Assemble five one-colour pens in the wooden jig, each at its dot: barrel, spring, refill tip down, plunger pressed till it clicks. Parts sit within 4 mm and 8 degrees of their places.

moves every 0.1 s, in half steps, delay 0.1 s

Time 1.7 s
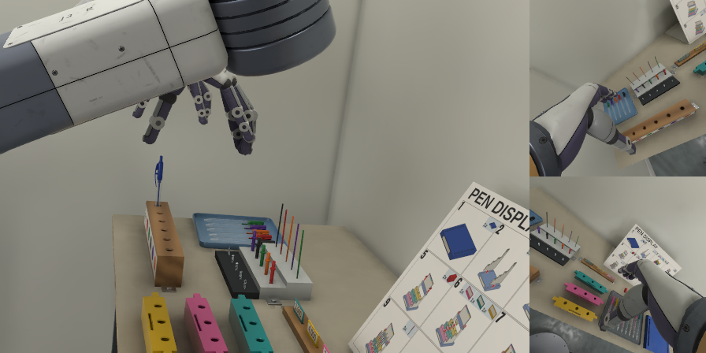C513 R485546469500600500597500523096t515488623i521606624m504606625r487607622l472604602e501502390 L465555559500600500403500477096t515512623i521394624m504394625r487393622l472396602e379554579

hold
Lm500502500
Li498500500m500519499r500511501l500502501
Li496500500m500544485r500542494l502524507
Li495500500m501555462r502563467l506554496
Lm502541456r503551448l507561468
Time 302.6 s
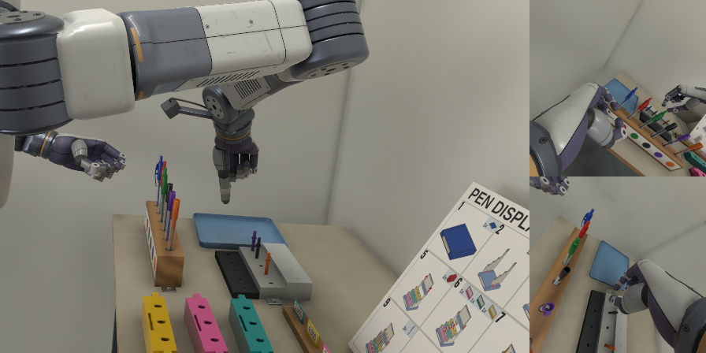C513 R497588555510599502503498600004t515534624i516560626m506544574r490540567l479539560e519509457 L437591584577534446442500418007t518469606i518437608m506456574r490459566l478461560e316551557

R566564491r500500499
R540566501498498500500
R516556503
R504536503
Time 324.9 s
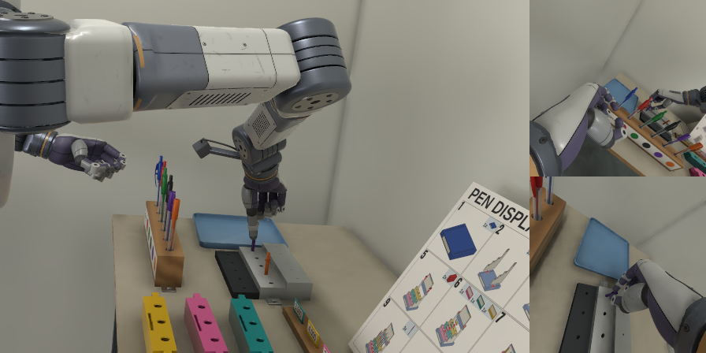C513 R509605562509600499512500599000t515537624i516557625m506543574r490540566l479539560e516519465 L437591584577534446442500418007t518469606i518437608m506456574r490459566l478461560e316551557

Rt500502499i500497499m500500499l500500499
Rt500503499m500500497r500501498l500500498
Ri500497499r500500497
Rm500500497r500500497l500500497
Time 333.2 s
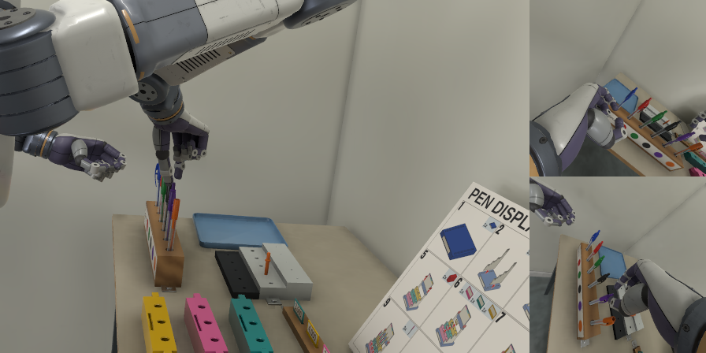C513 R471577538509599511533487594009t515530624i515564625m507545570r490541563l479539556e513494459 L437591584577534446442500418007t518469606i518437608m506456574r490459566l478461560e316551557

Rr500500501
Rm499500502
hold
R504498499m500499502
R517494497498500500500t500504499i501496499m500499501r500500499
R537496494496498499500t500501500i500498500m500499501r500500501
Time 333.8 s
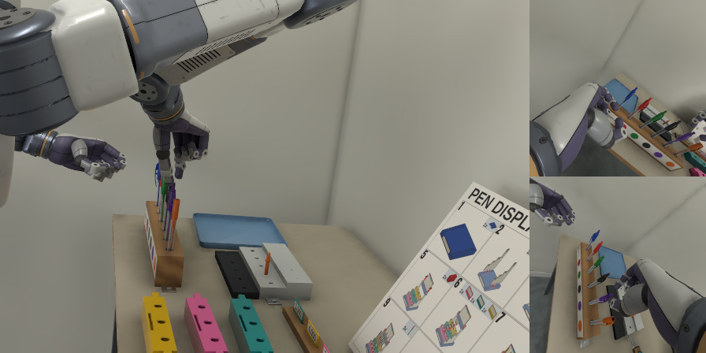C513 R471577538509599511532487594009t515530624i515564625m506545573r490540566l479539559e513493459 L437591584577534446442500418007t518469606i518437608m506456574r490459566l478461560e316551557

R566510493494496499500t500503499i500497499r500500499
R591528489492494501500t500504499i500496499m500500497r500500497l500500497e533512451
R606538487490494500500t500499501i500501501m500500501r500500501l500500501e533514449
R609540488490492500500t500501500i500499500m500500501r500500501l501500500e533522451
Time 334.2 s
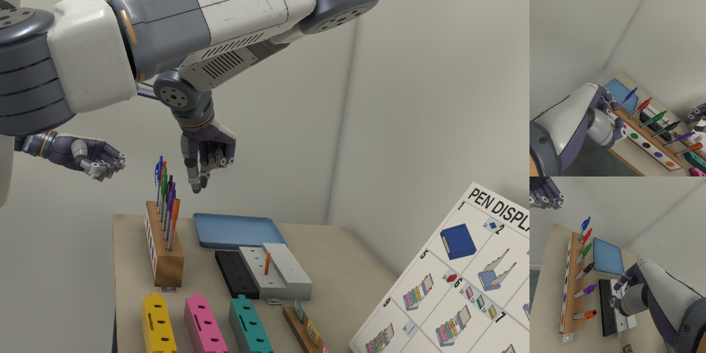C513 R486580536509599506530491595003t515534623i516560624m506544572r490540564l478539558e517494452 L437591584577534446442500418007t518469606i518437608m506456574r490459566l478461560e316551557

R608542487490492500500t500497501i500502501l501500501e534538453
R601546490492494501500t500501500i500498500e535558457
R593558491492496499500t500499501i500501501l500500501e529564470
R574566496494496499500t500502500i500498500e523568482
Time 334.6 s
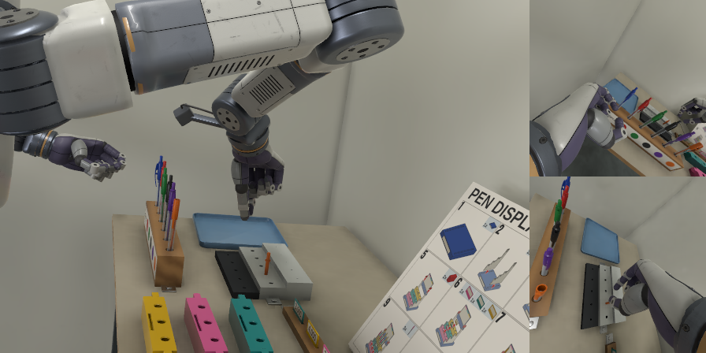C513 R507589534508600500525498597005t515533624i516561625m506544574r490540566l479539559e524501442 L437591584577534446442500418007t518469606i518437608m506456574r490459566l478461560e316551557

R549570500t500501500i499500500e518570491
R526566504i500499500
R510552504
R502534502
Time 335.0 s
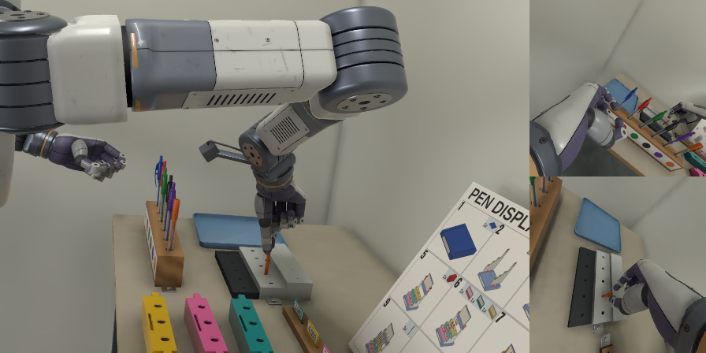C513 R516602534509600498524500597004t515533624i516560626m506544574r490540566l479539560e528514440 L437591584577534446442500418007t518469606i518437608m506456574r490459566l478461560e316551557

hold
Ri500501500
hold
hold
hold
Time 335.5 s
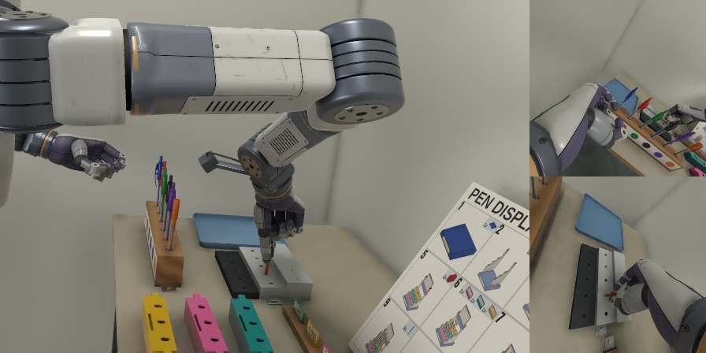C513 R516605534509600498524500597004t515533624i516561626m506544574r490540566l479539560e528518441 L437591584577534446442500418007t518469606i518437608m506456574r490459566l478461560e316551557

Rt500504500i500495500
hold
Rt500502500i500497499
Rt500504499i501495498m500500499r500500499l500500499
Rt500506498i501493498m500500497r500500497l500500497
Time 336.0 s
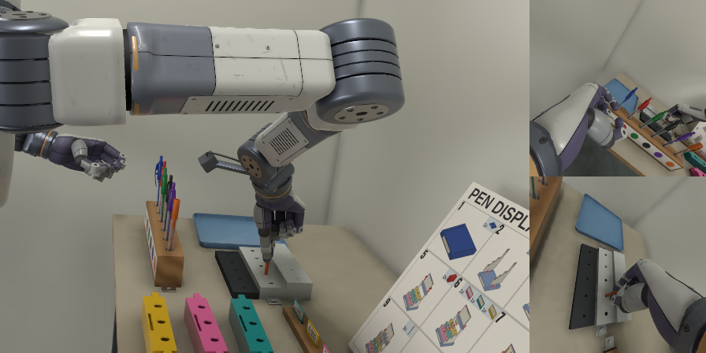C513 R516605534509600498524500597000t515536624i516556625m506544574r490540566l479539560e528518441 L437591584577534446442500418007t518469606i518437608m506456574r490459566l478461560e316551557

hold
Rm500500497r500500497l501500497
Rm500500497r500500497l501501498
Rm500500497l501501498
